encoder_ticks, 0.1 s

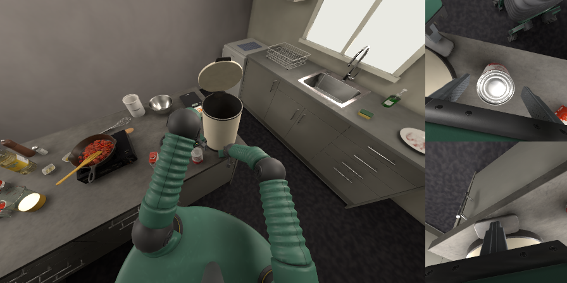R joints -23 75 18 67 -47 19 33, 601 150 930, 36 23 -91, -54 84 0, 0. L joints 0 50 -19 99 24 36 19, 501 312 1012, 0 0 -100, -79 61 0, 110. Torso joints 831. Base. Head 23 54. Camera 98 29 1808, 54 23 -81, 39 -92 0
1791,2904,2251,2809,1517,2261,2424,0,2049,2613,1833,3170,2326,2457,2268,110,831,0,0,2048,2309,2667

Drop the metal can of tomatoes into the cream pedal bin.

1791,2918,2254,2793,1517,2264,2418,0,2065,2660,1854,3153,2341,2423,2259,110,830,0,0,2048,2309,2667
